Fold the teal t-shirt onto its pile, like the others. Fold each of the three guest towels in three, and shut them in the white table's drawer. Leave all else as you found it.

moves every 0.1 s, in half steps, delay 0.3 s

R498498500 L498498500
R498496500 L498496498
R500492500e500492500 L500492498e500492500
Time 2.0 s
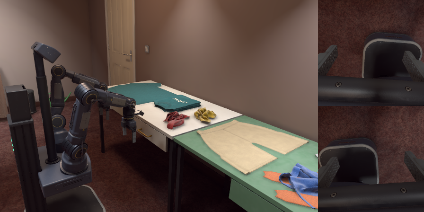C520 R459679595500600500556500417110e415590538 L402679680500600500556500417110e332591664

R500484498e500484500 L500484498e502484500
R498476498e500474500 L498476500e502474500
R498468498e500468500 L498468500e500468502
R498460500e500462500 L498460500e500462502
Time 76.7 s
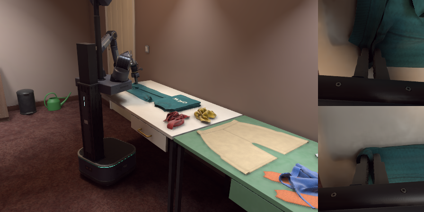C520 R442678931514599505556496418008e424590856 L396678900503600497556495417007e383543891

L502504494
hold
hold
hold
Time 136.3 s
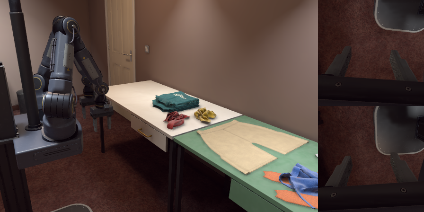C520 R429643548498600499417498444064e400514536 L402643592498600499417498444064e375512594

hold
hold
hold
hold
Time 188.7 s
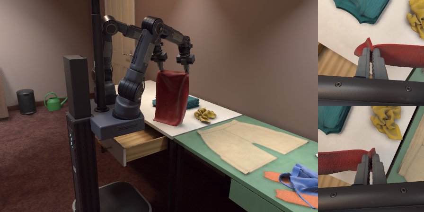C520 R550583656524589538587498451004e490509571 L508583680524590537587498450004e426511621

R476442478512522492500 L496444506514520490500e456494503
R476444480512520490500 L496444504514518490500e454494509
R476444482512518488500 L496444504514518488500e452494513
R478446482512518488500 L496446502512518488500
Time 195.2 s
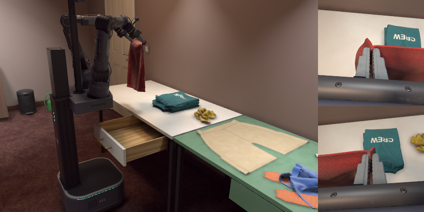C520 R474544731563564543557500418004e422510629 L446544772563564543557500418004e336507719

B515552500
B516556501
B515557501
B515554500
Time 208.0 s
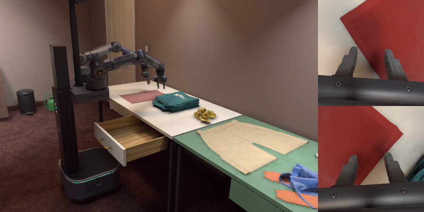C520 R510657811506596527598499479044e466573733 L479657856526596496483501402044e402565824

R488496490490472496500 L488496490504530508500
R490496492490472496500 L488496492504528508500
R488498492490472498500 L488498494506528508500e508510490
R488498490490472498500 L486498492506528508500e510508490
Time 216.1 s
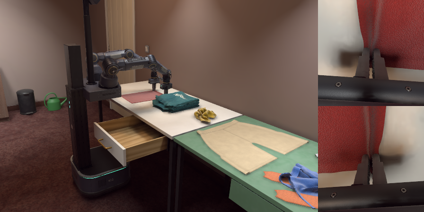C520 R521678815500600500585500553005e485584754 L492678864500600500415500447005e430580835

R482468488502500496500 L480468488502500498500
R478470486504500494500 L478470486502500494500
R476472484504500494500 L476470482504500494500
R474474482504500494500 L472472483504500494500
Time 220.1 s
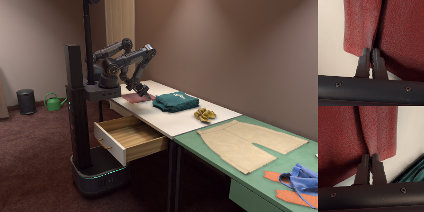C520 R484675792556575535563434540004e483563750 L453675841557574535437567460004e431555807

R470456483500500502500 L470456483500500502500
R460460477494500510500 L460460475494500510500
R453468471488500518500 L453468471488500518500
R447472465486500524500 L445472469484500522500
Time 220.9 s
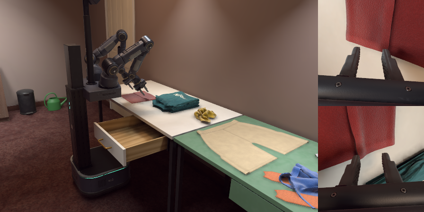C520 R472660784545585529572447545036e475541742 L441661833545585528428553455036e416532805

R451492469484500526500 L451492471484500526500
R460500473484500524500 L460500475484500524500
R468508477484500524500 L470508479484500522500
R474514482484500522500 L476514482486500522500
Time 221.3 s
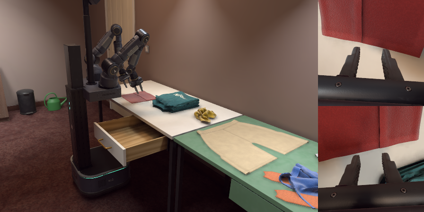C520 R460657776527595518580468551036e467531739 L428657826527595517419532450036e406523807

R478520484486500520500 L478518484486500520500
R480524484486500518500 L480522486486498518500
R482522488488500516500 L484522488488500516500
R488512492494500510500 L492514494
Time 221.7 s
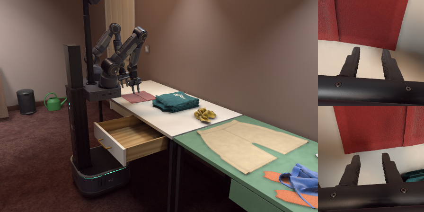C520 R454659772510599507584488553036e466531740 L422659821510599507416512448036e406524813

L496504498498500502500
hold
hold
R496524500 L496522498
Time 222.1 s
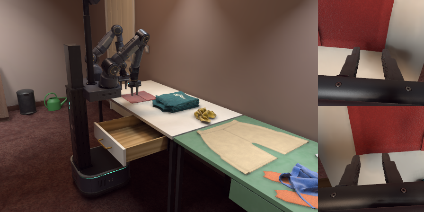C520 R451663770500600500585500553036e470534740 L420663820500600500415500447036e408527817

R492548500500500498500 L494546498
R490556500 L492556500
R490548498 L492548498
R492530498 L492530496
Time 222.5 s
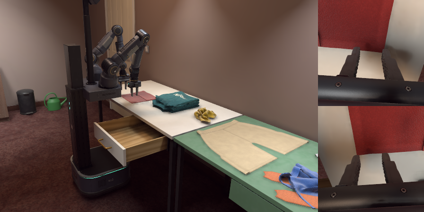C520 R450667770500600500585500553036e471538746 L419667819500600500415500447036e413532818

R496508498500502500500
hold
hold
R498500500 L500500500
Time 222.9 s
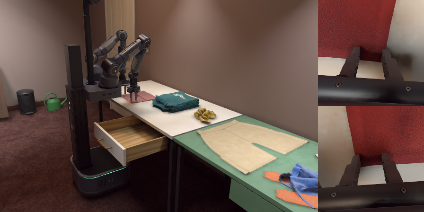C520 R449675770500600500585500553036e472544752 L418675819500600500415500447036e418538820

R498506500 L500506500
R498514498 L498512500502500502500
R498516498498498500500 L498514500
R498514498 L500514498
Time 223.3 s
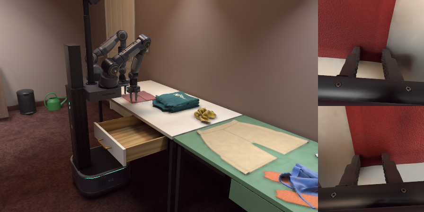C520 R449675770500600500585500553036e472545752 L418675819500600500415500447036e419539820

R498508500 L498510498
R498504500 L498504500
hold
hold
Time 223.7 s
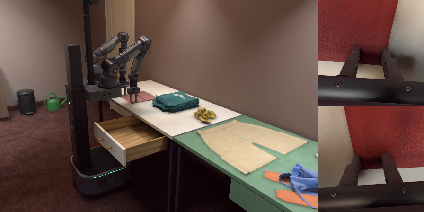C520 R449678770500600499584500554036e473547754 L418678819499600501415500447036e421541819

R498502500 L498502500
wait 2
R498502500500500500492 L498502500500500500491
R500502500 L500502500
R502502502500500500490 L502502502500500500490
R504500504502500500490 L504502504
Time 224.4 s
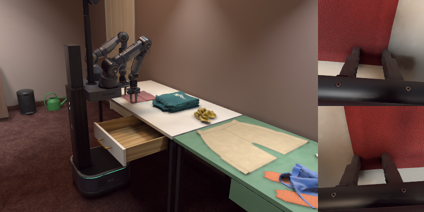C520 R449678770500600499584500554036e473547754 L418678820500600501415500447036e421541819

R504502504502500500490 L506502504
R504502504500500500500 L504502504500500500490
R504502502500500500492 L504502504500500500490
R506502504500500500500 L504502504500500500490
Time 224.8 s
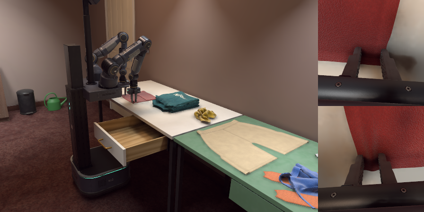C520 R449678770500600500584500553018e473547754 L419678820500600501415500447027e421541819

R504502502 L504502502500500500492
R506502504500500500495 L504502502500500500494
R506502504 L504502504
hold
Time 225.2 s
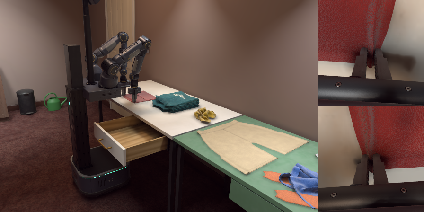C520 R451678771500600499584500554007e473547754 L420678821500600501415500447008e421541820

hold
L500504500
L500504500500498500490
L500502500
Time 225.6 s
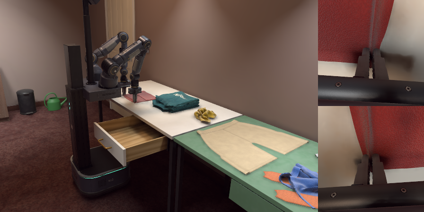C520 R451678772500600499584500554004e473547754 L421678821499600501415500447005e420541820

hold
hold
R502488500 L500492500500502498500
R504476502502502498500 L502480502498502496500
R506470506 L506470506
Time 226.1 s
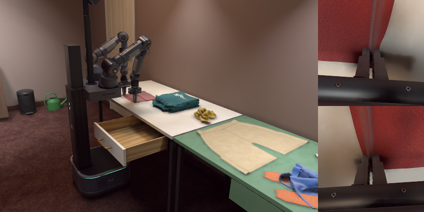C520 R451678772500600499584501554004e473547754 L421678821499600501415499447004e420541820

R512466510500500500500 L512466510500500500500
R516468512498500504500 L518466512498500504500
R522468512496500506500 L522468512496500506500
R526470516496500506500 L526470516496500506500
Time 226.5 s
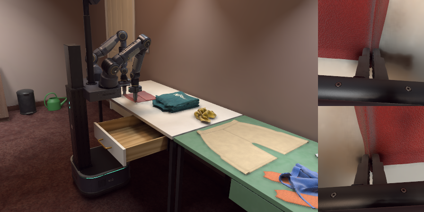C520 R453673773501600500585500553004e472541749 L422674822501600500415500447004e416536821

R528474517496500506500 L528474517496500508500
R528480519494500508500 L528480519494500510500
R532484521492500510500 L532484521492500510500
R534488521492500512500 L534488523492500512500
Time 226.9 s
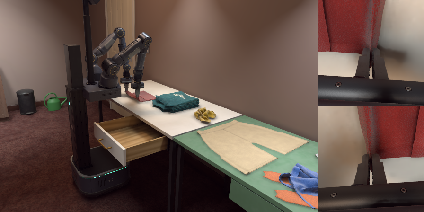C520 R458667776496600498585504553004e476541740 L428667825496600497415495447004e412532823

R534492521492500514500 L534492521492500514500
R536494523490500516500 L536494521490500514500
R536496523490500516500 L536496523490500514500
R536502523490500516500 L536502523488500516500
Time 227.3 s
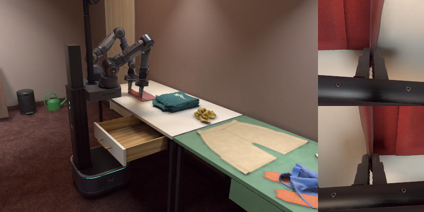C520 R466663781488599492584514552004e481546735 L435664830487599492416485448004e412535827

R532508521488500518500 L534510521488500518500
R532514519488500518500 L532516521488500520500e538564513
R532518519488500516500 L530516519488500518500
R530518519488500516500 L530516517488500516500
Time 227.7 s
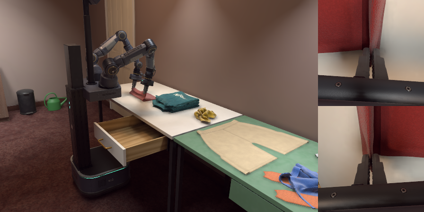C520 R474663786475596485581529551004e485556737 L444664835475596484419471449004e417544832

R528516519488500516500 L528518519490500516500
R526516518490500514500 L526518518490500516500
R524518516492500514500 L524518516490500514500
R522518514492500512500 L522518514492500512500
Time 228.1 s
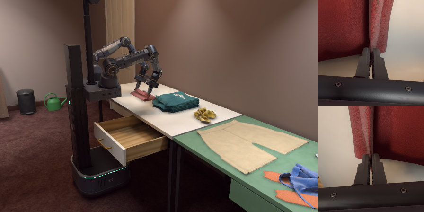C520 R481667790462590476576544547004e488569744 L451667840463590476424456453004e424559835

R520516514492500512500 L520516514492500512500
R518516512492500512500 L518518514492500512500
R516516510492500510500 L516516510494500510500
R508510506 L508508504
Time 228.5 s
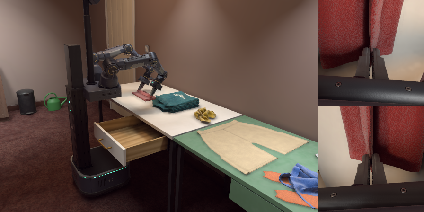C520 R487671794453583471571555544004e487582751 L457671843453583470429445456004e428575837

hold
L498498500500500500500
R498498498500500500500
R500498498
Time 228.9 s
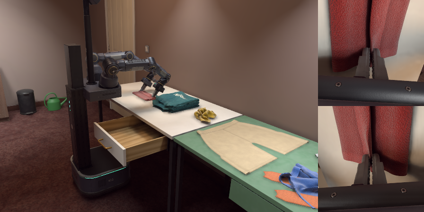C520 R490674796448579467567561542004e485589756 L460674845448579468433439458004e429585837

hold
hold
hold
hold
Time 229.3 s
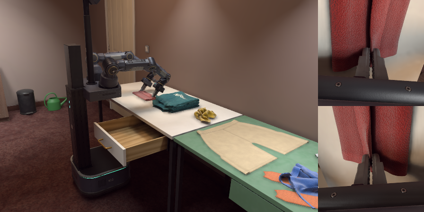C520 R490674796448579467567561542004e485589756 L460674845448579468433439458004e429586837

L496498498
hold
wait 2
R500498500 L500498500
R502500502 L502500502
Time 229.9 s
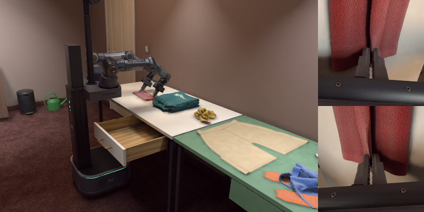C520 R490674796448579468567561542004e485589756 L460674845448579468433439458004e429586837

R502500502 L504500504
R500500502 L504500504
R500500500
hold
hold
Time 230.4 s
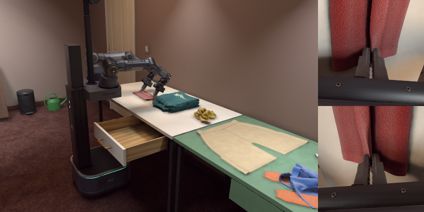C520 R491674796448579468567561542004e484590757 L461674846448579468433439458004e429588837

hold
R492494496500500500514 L494494496500500500514
R488486492500500500526 L490488492500500500526
R492478494 L492478494
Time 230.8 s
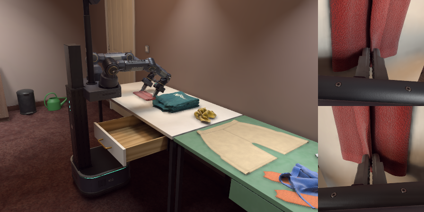C520 R491674797448579467567561542004e484591757 L461674846448579468433439458004e430588837

R500470500500500500524 L498470500500500500529
R512460508 L510460508
R520454514 L520454514
R514462512500506494500 L516462510506494498500
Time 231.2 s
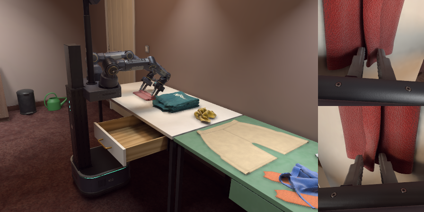C520 R490671796448579467567561542033e485587755 L460671846448579468433439458027e429584837

R504476506498514486500 L504476502514486496500
R500480500498518480500 L500480498518482494500
R500482500498520478504 L500482498520480492503
R498484502498520478500 L500484498522480492500
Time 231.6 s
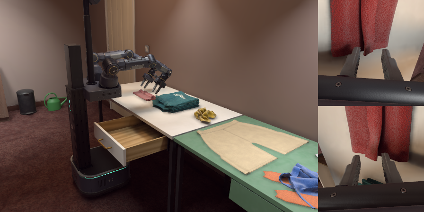C520 R494663798450581469571559539035e484584756 L464663848450581468434441454035e429582837

R496486502498520478500e500462480 L500484498522480492504
R496486502498522476500 L500484498522478492500
R496486502500522476500 L500486498522478492500
R496486502500522476500 L500488496524478492500
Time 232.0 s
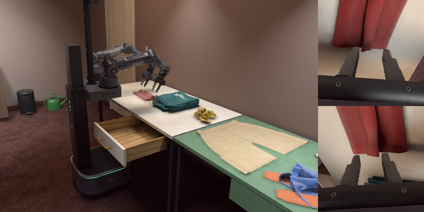C520 R494660799459587474584547527036e485574753 L464660847459588475439453437039e427568835

R496488500498522476503 L498488496524478494503
R494490500498522476500 L498488498522478494500e497466466
R494492500498522476500 L498492498522478492500
R496492498498524476500 L498494498524478492500
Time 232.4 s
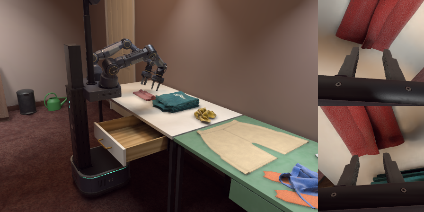C520 R493657799472594478594531511042e484564749 L464657847468594484449469420042e425557831

R496494498498524476500 L496494498524478492500
R496496498498524476500 L496494498524478492500
R496496498498524478503 L494496498522476492500
R494498496502526484500 L494498496514472492500
